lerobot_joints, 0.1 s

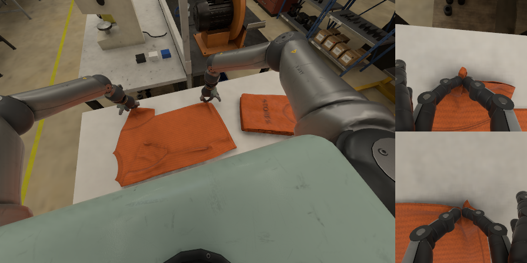R joints 85 26 -123 66 -49 3 -135, 650 -245 42, 15 0 -99, 0 -100 0, 0, tips 0 -9 145, 23 86 142, 0 8 147, -23 84 142. L joints 82 26 -116 64 -44 -9 -139, 718 225 63, 38 0 -93, 0 -100 0, 0, tips 0 11 145, 23 -86 142, 0 -5 148, -23 -84 143. Torso joints 854. Base. Camera 117 -18 740, 42 -13 -90, -29 -96 0
{"right_j1.pos": 84.8, "right_j2.pos": 26.2, "right_j3.pos": -122.7, "right_j4.pos": 66.4, "right_j5.pos": -49.2, "right_j6.pos": 2.6, "right_j7.pos": -135.0, "right_grip.pos": 0, "right_thumb_x.pos": 0.0, "right_thumb_y.pos": -9.1, "right_thumb_z.pos": 145.3, "right_index_x.pos": 23.0, "right_index_y.pos": 85.8, "right_index_z.pos": 141.6, "right_middle_x.pos": 0.0, "right_middle_y.pos": 7.7, "right_middle_z.pos": 147.3, "right_ring_x.pos": -23.0, "right_ring_y.pos": 84.5, "right_ring_z.pos": 141.7, "left_j1.pos": 82.0, "left_j2.pos": 25.8, "left_j3.pos": -115.9, "left_j4.pos": 63.9, "left_j5.pos": -43.5, "left_j6.pos": -9.2, "left_j7.pos": -138.9, "left_grip.pos": 0, "left_thumb_x.pos": 0.0, "left_thumb_y.pos": 11.0, "left_thumb_z.pos": 145.5, "left_index_x.pos": 23.0, "left_index_y.pos": -86.3, "left_index_z.pos": 141.7, "left_middle_x.pos": 0.0, "left_middle_y.pos": -5.4, "left_middle_z.pos": 147.7, "left_ring_x.pos": -23.0, "left_ring_y.pos": -84.2, "left_ring_z.pos": 142.8, "t1.pos": 854.2, "forward.pos": 0.0, "left.pos": 0.0, "turn_left.pos": 0.0}

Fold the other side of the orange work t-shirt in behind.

{"right_j1.pos": 86.4, "right_j2.pos": 29.4, "right_j3.pos": -122.3, "right_j4.pos": 73.3, "right_j5.pos": -48.7, "right_j6.pos": -1.9, "right_j7.pos": -133.1, "right_grip.pos": 0, "right_thumb_x.pos": 0.0, "right_thumb_y.pos": 5.1, "right_thumb_z.pos": 138.2, "right_index_x.pos": 23.0, "right_index_y.pos": 82.4, "right_index_z.pos": 143.1, "right_middle_x.pos": 0.0, "right_middle_y.pos": -14.7, "right_middle_z.pos": 135.9, "right_ring_x.pos": -23.0, "right_ring_y.pos": 78.5, "right_ring_z.pos": 144.6, "left_j1.pos": 84.3, "left_j2.pos": 30.5, "left_j3.pos": -115.4, "left_j4.pos": 74.0, "left_j5.pos": -44.2, "left_j6.pos": -14.1, "left_j7.pos": -136.2, "left_grip.pos": 0, "left_thumb_x.pos": 0.0, "left_thumb_y.pos": -4.5, "left_thumb_z.pos": 138.6, "left_index_x.pos": 23.0, "left_index_y.pos": -86.9, "left_index_z.pos": 141.0, "left_middle_x.pos": 0.0, "left_middle_y.pos": 16.8, "left_middle_z.pos": 136.1, "left_ring_x.pos": -23.0, "left_ring_y.pos": -84.7, "left_ring_z.pos": 141.7, "t1.pos": 854.2, "forward.pos": 0.0, "left.pos": 0.0, "turn_left.pos": 0.0}
